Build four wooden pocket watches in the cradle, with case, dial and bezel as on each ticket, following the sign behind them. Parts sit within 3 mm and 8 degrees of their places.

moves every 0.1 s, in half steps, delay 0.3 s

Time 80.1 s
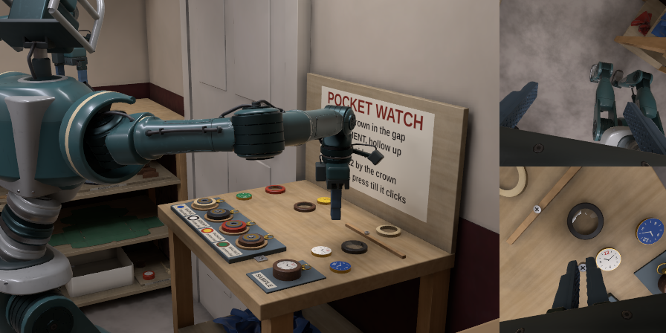C517 R542627565501600500494500400010e504564500 L377574670501600500570500429110e305538663

R387504542
R393508540e512484527
R403510534e513482531
R425512526e511484529
R450512518e509490526
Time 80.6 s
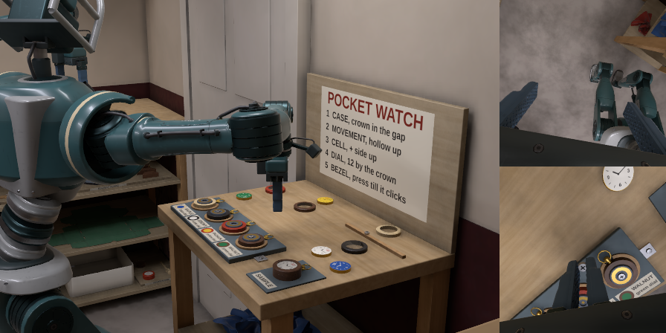C517 R510627576501600500494500400010e505562502 L377574670501600500570500429110e305538663

R475506510e506498513
hold
hold
hold
hold
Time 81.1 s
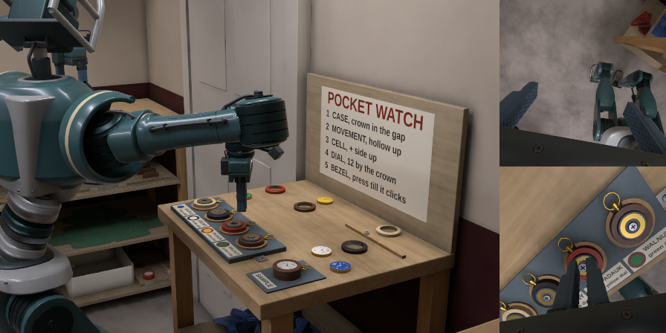C517 R495629581500600500494500400010e507560507 L377574670501600500570500429110e305538663

R490506500
R478512502
R478516502
R483520501
R490524500
R497524500
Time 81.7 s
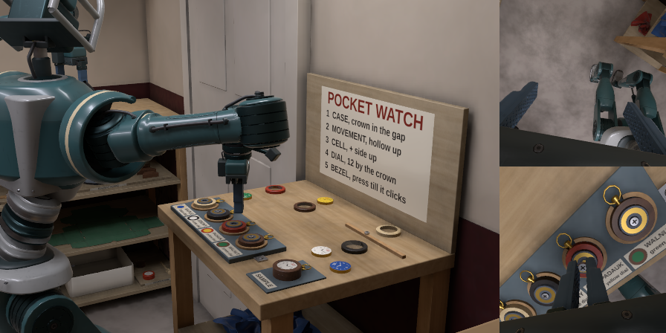C517 R493630581500600500494500400010e507560508 L377574670501600500570500429110e305538663

R500518500
R501512502
R500510500
R500508500
hold
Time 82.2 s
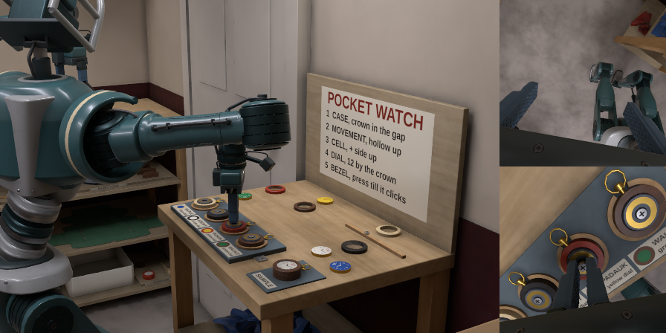C517 R491636581500600500494500400010e508562510 L377574670501600500570500429110e305538663

hold
hold
R500500500500500500510
R500500500500500500507
hold
hold
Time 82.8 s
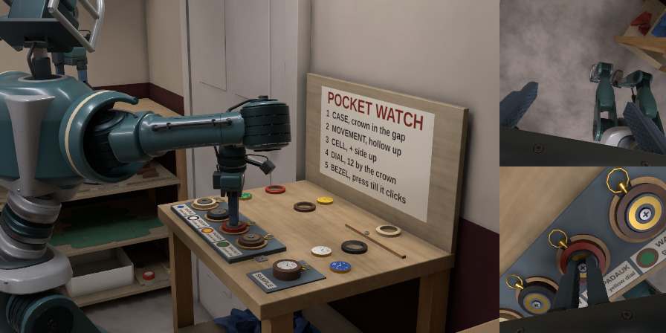C517 R491638581500600500494500400010e508562511 L377574670501600500570500429110e305538663

R500494500
R500482500
R519474497500500500505
R549472496
R580476493
